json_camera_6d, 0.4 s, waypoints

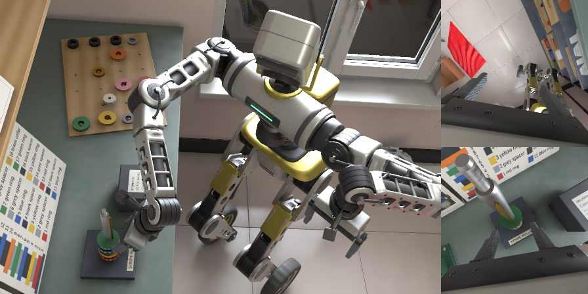R -244 223 1321, -57 38 73, 28 -74 61, 65. L 246 200 1196, -9 61 78, -72 -59 37, 110. Base. Camera 1323, 9 -61 -78
{"right": {"position": [-0.244, 0.223, 1.321], "rotation": [-0.768, -0.555, -0.318, 0.284, -0.741, 0.608], "gripper": 0.065}, "left": {"position": [0.246, 0.200, 1.196], "rotation": [-0.690, 0.528, -0.495, -0.718, -0.588, 0.373], "gripper": 0.110}, "base": [0.000, 0.000, 0.000]}

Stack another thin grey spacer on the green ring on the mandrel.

{"right": {"position": [-0.251, 0.154, 1.361], "rotation": [-0.791, -0.487, -0.370, 0.182, -0.765, 0.618], "gripper": 0.045}, "left": {"position": [0.246, 0.200, 1.196], "rotation": [-0.690, 0.528, -0.495, -0.718, -0.588, 0.373], "gripper": 0.110}, "base": [0.000, 0.000, 0.000]}
